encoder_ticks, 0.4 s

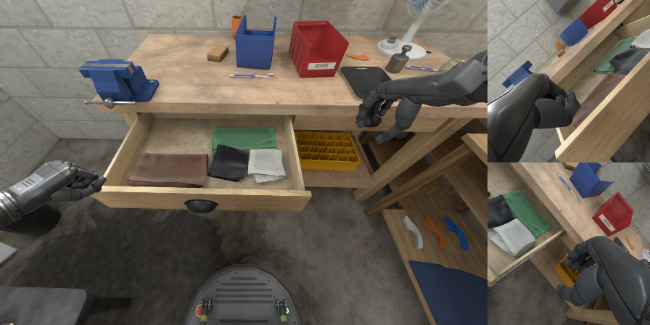R joints 134 76 -102 126 -90 72 -146, 422 -273 1004, 0 0 -100, 95 31 0, 35, tips 15 22 124, 21 72 125, 4 72 125, -12 72 121, -28 75 109. L joints 46 119 -72 136 72 12 12, 359 357 880, 42 -19 -89, -80 37 -46, 0, tips 35 -65 102, 21 -42 63, 5 -40 64, -10 -38 59, -22 -37 54. Torso joints 196. Base. Head 0 46. Camera 142 0 1270, 59 0 -81, 0 -100 0
3572,2918,891,3484,1030,2871,387,35,15,22,124,21,72,125,4,72,125,-12,72,121,-28,75,109,2570,3407,1234,3590,2870,2184,2184,0,35,-65,102,21,-42,63,5,-40,64,-10,-38,59,-22,-37,54,196,0,0,2048,2049,2569

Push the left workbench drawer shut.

3572,2918,891,3484,1030,2871,387,35,15,22,124,21,72,125,4,72,125,-12,72,121,-28,75,109,2536,3442,1102,3579,2780,2375,2166,0,34,-66,101,21,-42,63,5,-40,64,-10,-38,59,-22,-38,54,196,0,0,2048,2047,2569
